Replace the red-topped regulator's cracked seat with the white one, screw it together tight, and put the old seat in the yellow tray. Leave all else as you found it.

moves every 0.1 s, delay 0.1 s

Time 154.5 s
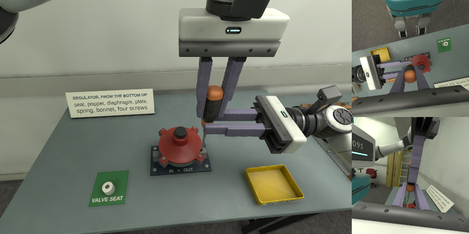C545 R515560307400500500500500600027e620582245 L518554307500600500400500500029e446504297 E500546

R500500499
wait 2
L500499501501500500535
L500498501
L500490501
L500480501e502483492
L500466500e503472486
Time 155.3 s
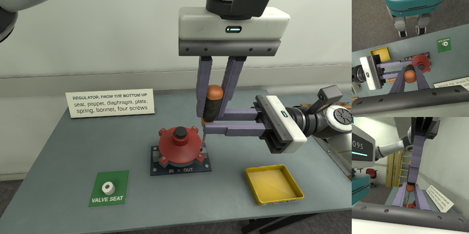C546 R515560306400500500500500600027e620582245 L518552307500600500400500500041e446501295 E500546

L500462499e506471483
L500468500e506476484
L500477500e505484489
L500488500
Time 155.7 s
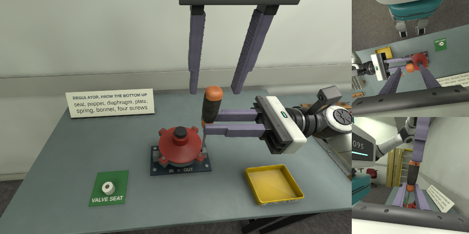C545 R515560307400500500500500600027e620582245 L518538307500600501400500500064e448492290 E500546

hold
hold
hold
R510500497 L490500501e490496498
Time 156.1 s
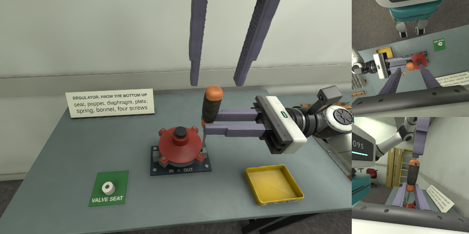C546 R515560307400500500500500600027e620582245 L518535307500600500400500500064e448490288 E500546

R520501493500500498500 L478500501e478492496
R527503490500497492500 L465501502e466495498
R531505487500492485500 L456502503e458500499
R531508487502485479500 L451503504499500500500e455504498
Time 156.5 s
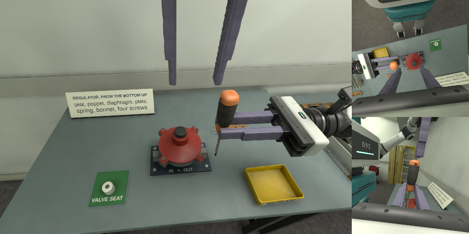C545 R525561303400508497497500600027e624577241 L507536308500600501400500500064e439488288 E500546

R529509486504479476500 L449504504
R528510486506476474500 L449505504499497501500
R527510487508475474500 L449507504500494501500
R526510488511473475500 L450508503500490501500
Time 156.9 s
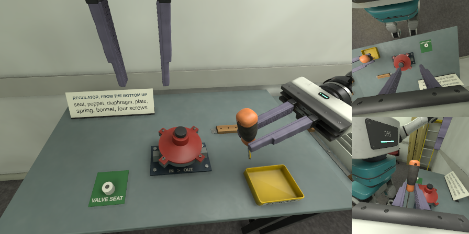C546 R538565297415544470466499594027e626566253 L484538310500600500400500497064e419491286 E500546

R525509490513472477500e488472539 L452510503500487500500e461509485
R525509491515471479500e495461529 L454513504499485500500e464509484
R525509492516470482500e498458521 L455514503499482501500
R524509493518470485500e499461514 L457517503500481501500
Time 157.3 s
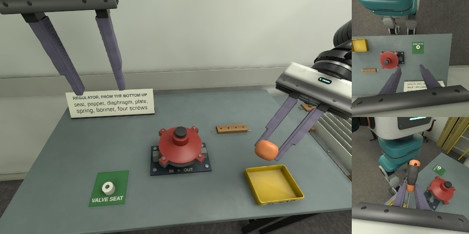C545 R550570292458578453425500567027e622550271 L461544312500600500404500473064e397498278 E500546

R522509494519469487500e501467507 L459520503500481501500
R520510494519469490500e500476503 L462525502500481500500
R517511495518468493500e503480498 L464529503500481500500
R512514495518467496500e508478492 L469535503500483501500
